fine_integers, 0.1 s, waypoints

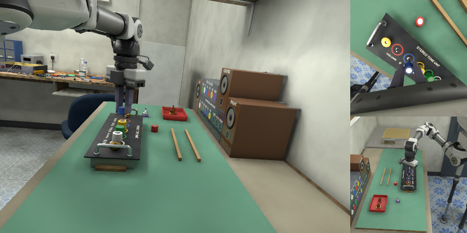R 620 24 100, 0 -1 -100, 70 -71 0, 23. Base. Camera 579 -616 272, 29 92 -27, 95 -27 12
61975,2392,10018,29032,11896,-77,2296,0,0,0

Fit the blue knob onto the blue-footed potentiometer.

62235,2468,9180,29087,11917,-38,0,-51,-7,-1
